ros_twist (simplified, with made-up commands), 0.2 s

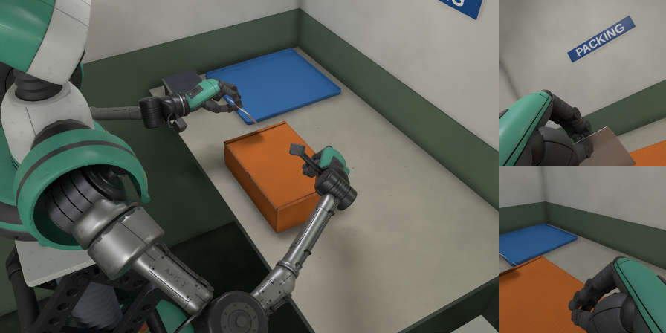R 510 -130 168, -11 63 -77, 89 41 20, 0, tips 15 41 124, 24 50 126, 6 50 125, -10 42 60, -22 40 55. L 462 140 194, 76 -11 -64, -65 -14 -75, 0, tips 15 -44 123, 24 -54 125, 6 -55 124, -10 -43 56, -22 -42 51. Base. Camera -5 -806 957, 35 65 -68, 88 -48 -1

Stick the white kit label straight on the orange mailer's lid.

right_twist: {linear: {x: 0.000, y: 0.000, z: 0.000}, angular: {x: 0.00, y: 0.00, z: 0.00}}
right_gripper: {position: 0.000}
right_thumb: {thumb_x: 0.000, thumb_y: 0.000, thumb_z: 0.000}
right_index: {index_x: 0.000, index_y: 0.000, index_z: 0.000}
right_middle: {middle_x: 0.000, middle_y: 0.000, middle_z: 0.000}
right_ring: {ring_x: 0.000, ring_y: 0.000, ring_z: 0.000}
right_little: {little_x: 0.000, little_y: 0.000, little_z: 0.000}
left_twist: {linear: {x: 0.072, y: -0.228, z: -0.016}, angular: {x: -0.01, y: 0.03, z: 0.00}}
left_gripper: {position: 0.000}
left_thumb: {thumb_x: 0.000, thumb_y: 0.000, thumb_z: 0.000}
left_index: {index_x: 0.000, index_y: 0.000, index_z: 0.000}
left_middle: {middle_x: 0.000, middle_y: 0.000, middle_z: 0.000}
left_ring: {ring_x: 0.000, ring_y: 0.000, ring_z: 0.000}
left_little: {little_x: 0.000, little_y: 0.000, little_z: 0.000}
cmd_vel: {linear: {x: 0.000, y: 0.000}, angular: {z: 0.00}}
